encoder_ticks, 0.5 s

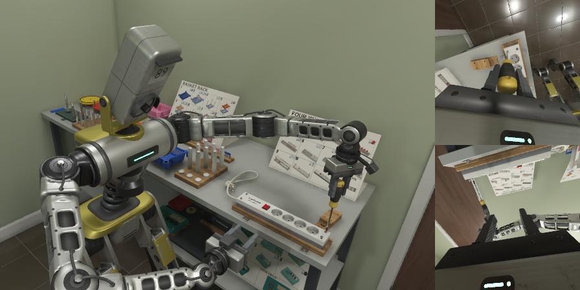R joints 70 29 -98 93 16 27 -129, 426 105 145, 1 100 0, -100 1 -1, 50. L joints 99 35 -85 38 86 -103 -29, 584 382 222, 0 0 -100, -53 -85 0, 33. Torso joints 374. Base. Camera 774 -537 793, -53 72 -45, 79 61 5
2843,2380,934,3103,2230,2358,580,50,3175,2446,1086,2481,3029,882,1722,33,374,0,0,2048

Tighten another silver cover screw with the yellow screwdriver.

2843,2379,934,3103,2230,2358,580,50,3172,2445,1096,2475,3021,879,2408,23,374,0,0,2048
